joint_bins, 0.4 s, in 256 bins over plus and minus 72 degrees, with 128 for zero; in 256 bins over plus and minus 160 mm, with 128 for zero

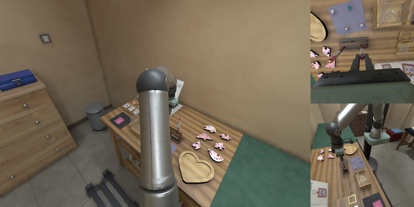R joints 41 38 -23 86 16 59 24, 366 -479 184, 0 0 -100, 100 -2 0, 15. Torso joints 513. Base. Camera -11 84 759, 52 -61 -60, -76 -65 0

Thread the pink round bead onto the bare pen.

128 129 128 129 128 127 128 30 128 128 128 128
